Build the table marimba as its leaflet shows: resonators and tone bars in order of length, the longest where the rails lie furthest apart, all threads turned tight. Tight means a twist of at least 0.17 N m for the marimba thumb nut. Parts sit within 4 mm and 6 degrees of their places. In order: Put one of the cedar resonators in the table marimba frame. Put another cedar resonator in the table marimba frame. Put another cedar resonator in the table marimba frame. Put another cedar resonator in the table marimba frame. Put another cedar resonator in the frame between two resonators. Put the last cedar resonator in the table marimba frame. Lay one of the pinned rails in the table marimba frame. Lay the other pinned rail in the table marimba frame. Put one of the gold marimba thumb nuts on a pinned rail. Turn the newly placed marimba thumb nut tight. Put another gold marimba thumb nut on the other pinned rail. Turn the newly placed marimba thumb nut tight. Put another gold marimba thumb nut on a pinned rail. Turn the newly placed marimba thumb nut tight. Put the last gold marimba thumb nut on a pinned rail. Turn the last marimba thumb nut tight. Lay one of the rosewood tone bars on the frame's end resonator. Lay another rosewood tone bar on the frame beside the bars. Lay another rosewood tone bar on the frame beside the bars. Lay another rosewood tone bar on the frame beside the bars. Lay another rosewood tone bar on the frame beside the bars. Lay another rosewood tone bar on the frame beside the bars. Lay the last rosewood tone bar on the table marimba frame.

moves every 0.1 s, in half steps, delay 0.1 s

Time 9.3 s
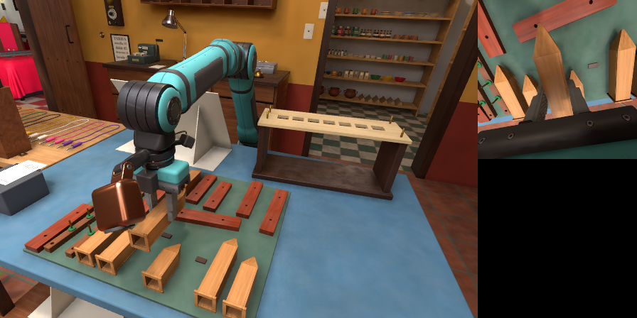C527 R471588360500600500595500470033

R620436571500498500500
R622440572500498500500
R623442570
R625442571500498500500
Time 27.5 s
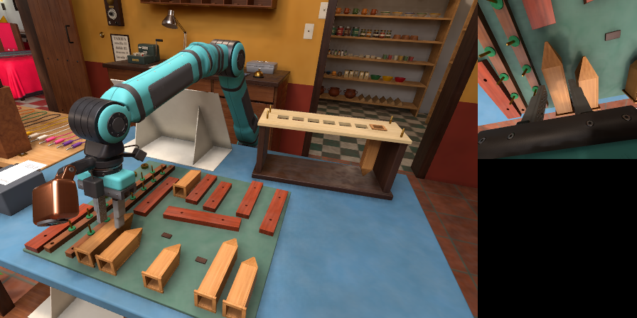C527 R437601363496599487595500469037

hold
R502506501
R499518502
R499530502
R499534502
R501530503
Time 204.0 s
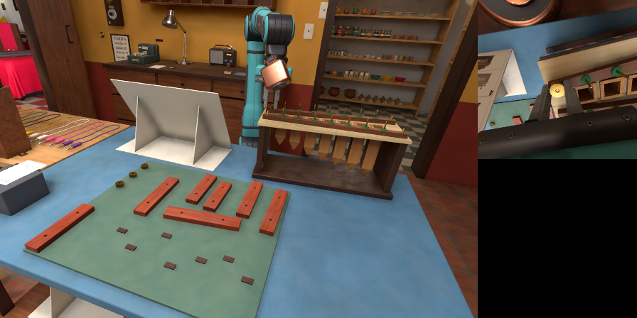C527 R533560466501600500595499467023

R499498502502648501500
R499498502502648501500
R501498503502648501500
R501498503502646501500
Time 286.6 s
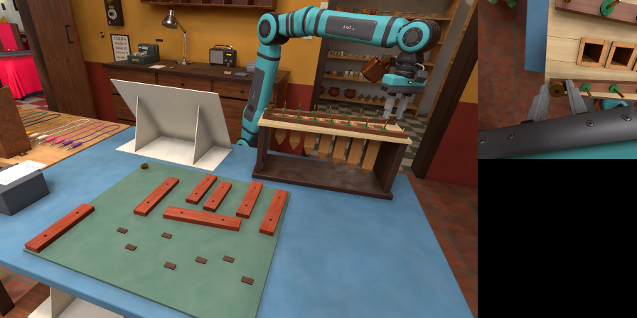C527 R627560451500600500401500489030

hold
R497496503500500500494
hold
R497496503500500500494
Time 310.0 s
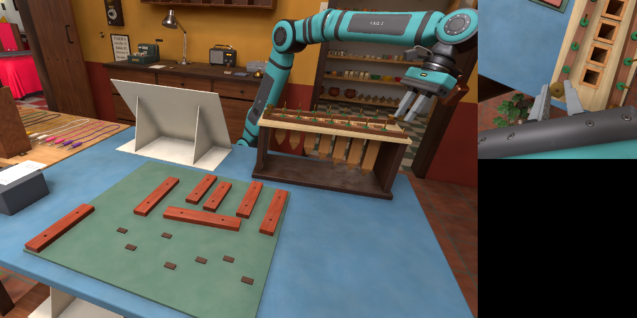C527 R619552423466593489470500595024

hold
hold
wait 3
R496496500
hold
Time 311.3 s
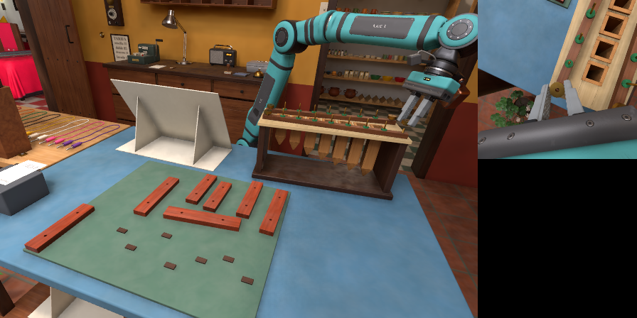C527 R620554422466593488467500595024

R499510504
R499510502
R499508502
R497510501
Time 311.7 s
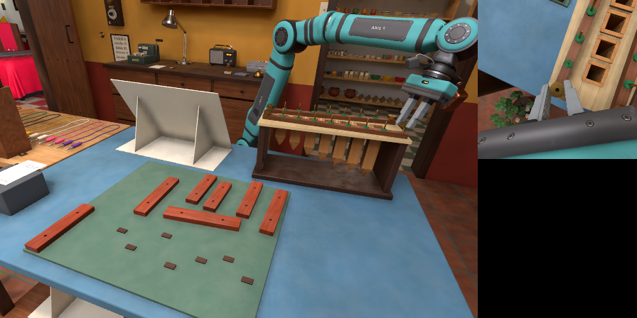C527 R620556423466593488467500595024

R497508503
R497508503
hold
hold
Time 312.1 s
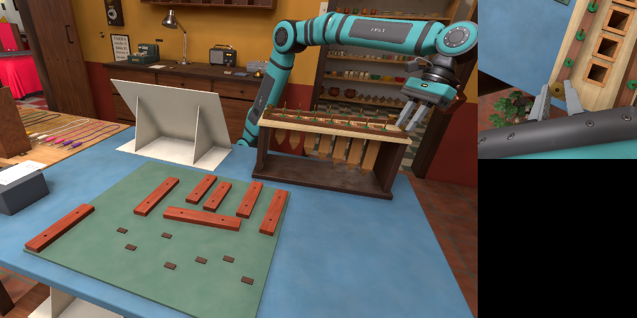C527 R620558422466593488467500594024

R497500503500500500504
hold
R497496503
hold
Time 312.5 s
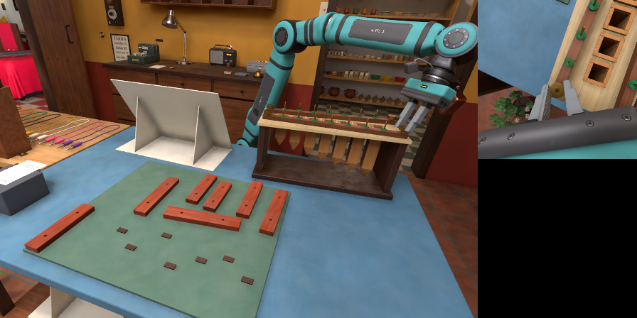C527 R620559422466593488467500594023

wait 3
R497496503500500500510
R497496503500500500507
hold
hold
R499498502502500494500
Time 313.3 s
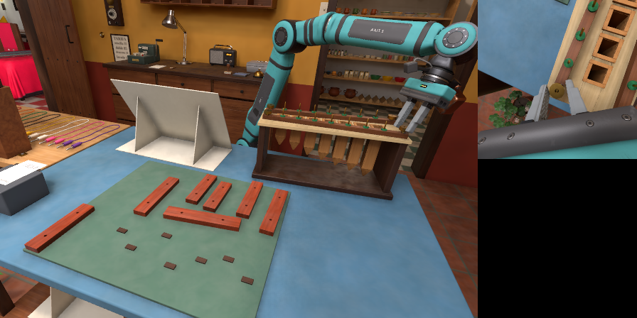C527 R620559423466593488467500594030

R499498502507500481500
R501498503510502469500
R499500502513502462500
R501500503514500458500
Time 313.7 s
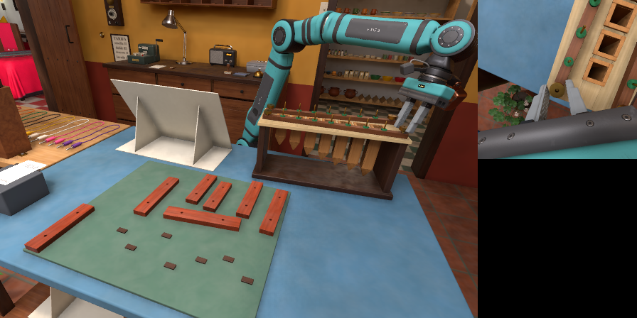C527 R620559423476597492468500595030

R501500503514500458500
R501498503514476465500
R499498504511436478500
R499498502506394491500
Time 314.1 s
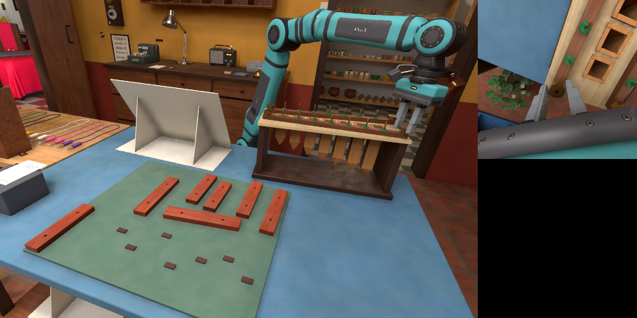C527 R621559423497600499462500593030

R499498502501372498500
R499496502500364500500
R499496502500362500500
R497496501500360500500
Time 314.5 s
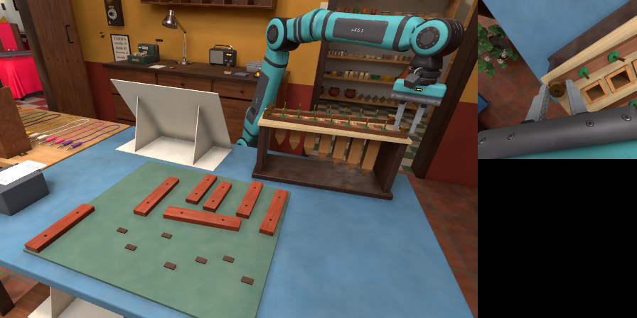C527 R621559423500600500412500547030

R497498501500360500500
R497498503500384500500
R499498504499426502500
R499496504
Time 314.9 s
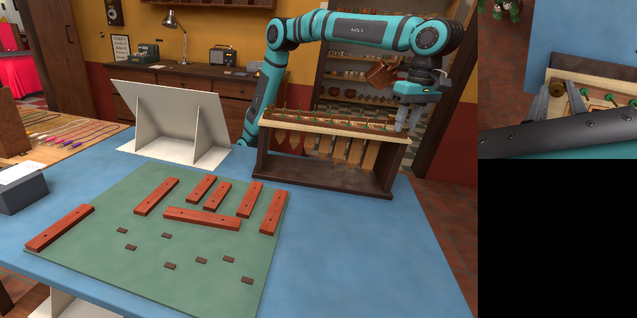C527 R621559423501600500403501475030

hold
R497496501
hold
R497498501500502500494
hold
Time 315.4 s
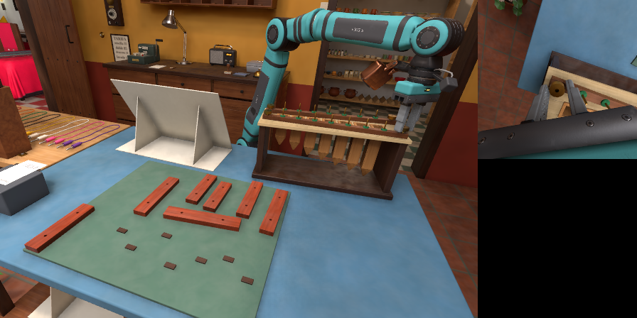C527 R621559423500600500406500467030

hold
R497496501500500500494
hold
R497496501500500500494
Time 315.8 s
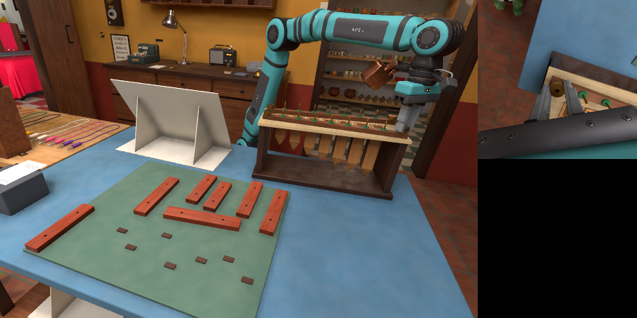C527 R621559423500600500405500468023

hold
R497498501
R497500501
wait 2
R497500501500546500500
R497500501500592500500
R497500501500630500500
R497500501500644500500
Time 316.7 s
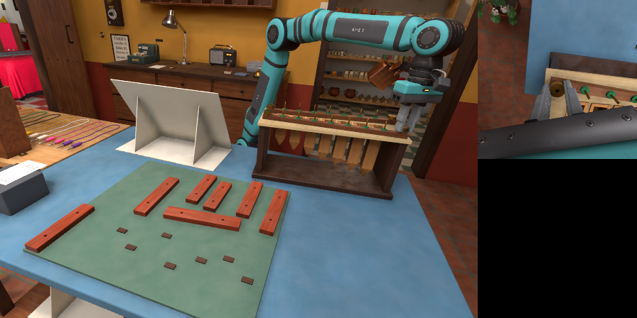C527 R621559423500600500400500496023

R497500501500648500500
R497500501500650500500
R497500501498648499500
R497500501498648499500
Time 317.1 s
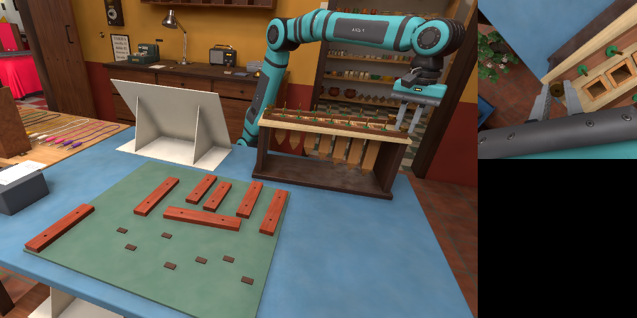C527 R621559423500600500429499570023

R497500501498648499500
R497500501498650499500
R497500501498650499500
R497500501498650499500
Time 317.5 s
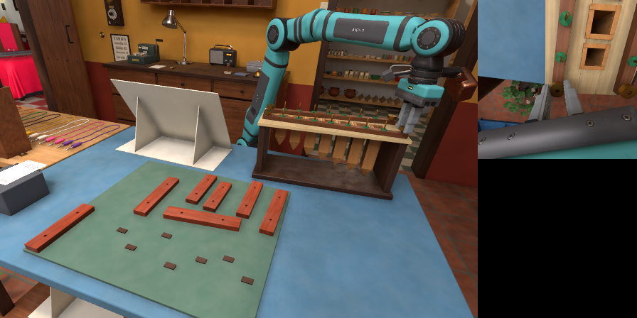C527 R621559423500600500504500600023

R497500501500648500500
R497500501500648500500
R497500501500648500500
R497498501499650502500
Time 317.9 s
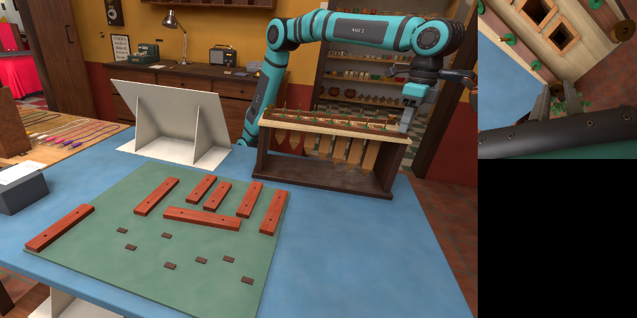C527 R621560423500600501577499564023

R497498501499650502500
R497498503499648502500
R497498503499648502500
R497498503499648502500
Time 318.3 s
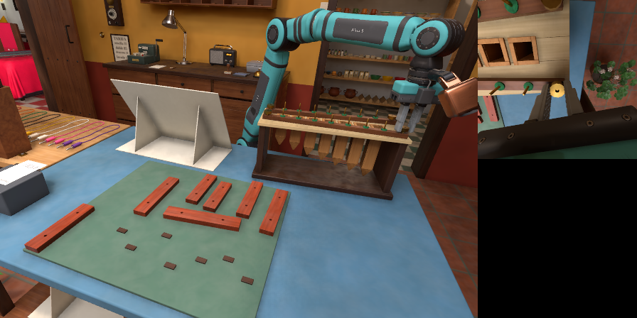C527 R621560423500600500599500485023

R497498503499648502500
R497498503500648500500
R497498503500646500500
R497498503502646501500
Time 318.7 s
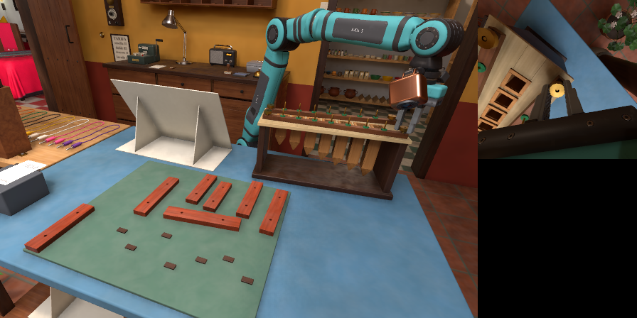C527 R621560423501600500555499417023

R497498503502646501500
R497498503502648501500
R497498503502648501500
R497498503502640501500
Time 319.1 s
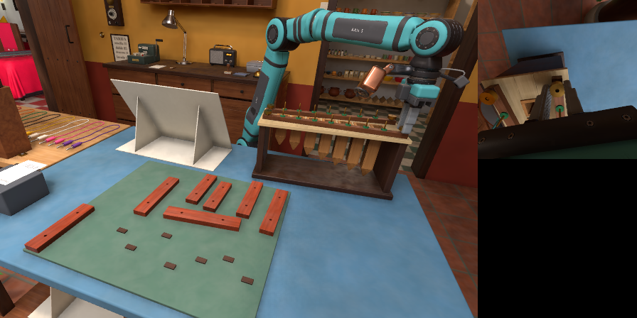C527 R621560423500600499476500403023

R497498503502602501500
hold
hold
hold
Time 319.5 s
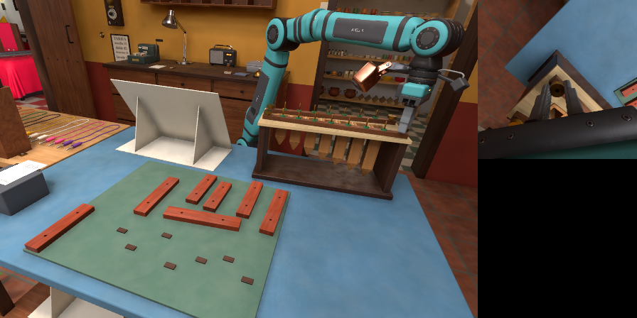C527 R621560423500600500429500430023

hold
R497498501500500500500
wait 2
R497498501500500500510
R497498501500500500507
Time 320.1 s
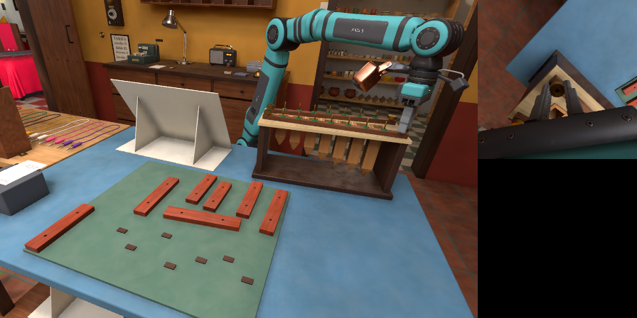C527 R621560423500600500428500431023

hold
hold
R499496504500474500500
R499496504500432500500
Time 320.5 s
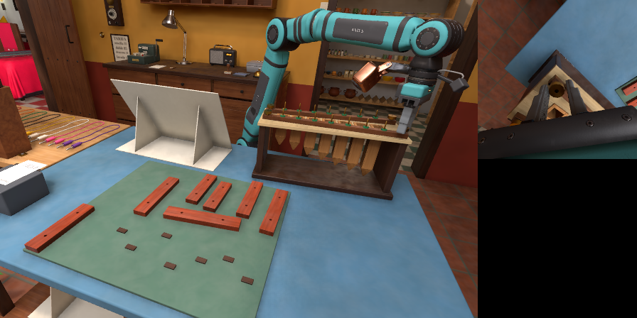C527 R621560423500600500428500431030

R499496504500392500500
R497496501500368500500
R497498501500360500500
R497498501500358500500
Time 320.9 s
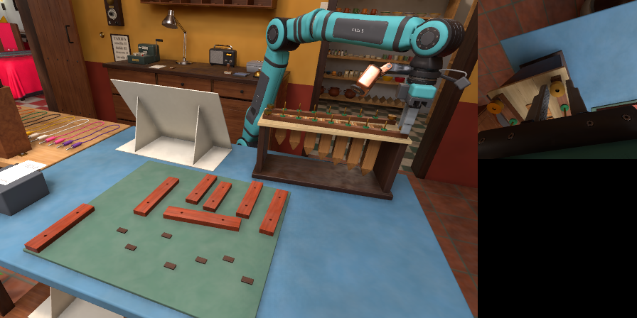C527 R621560423500600500477500403030

R499498504500358500500
R499496504498358499500
R499496502498358499500
R497496501498358499500
